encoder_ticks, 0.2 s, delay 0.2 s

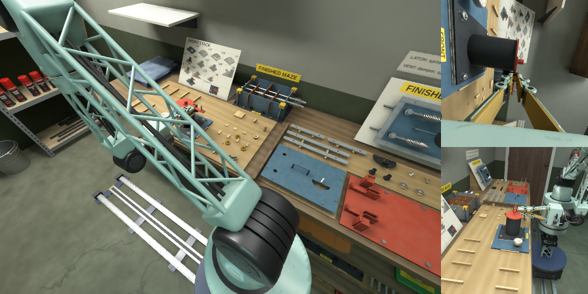R joints 2 54 138 -92 90 102, 529 -352 151, 1 -100 -1, 0 -1 100, 12. Torso joints 105. Base. Camera 24 145 678, 37 -56 -74, -83 -55 0
2067,2663,3621,998,3073,3211,12,105,0,0,2048

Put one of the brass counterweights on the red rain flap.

2067,2663,3621,997,3073,3211,24,105,0,0,2048
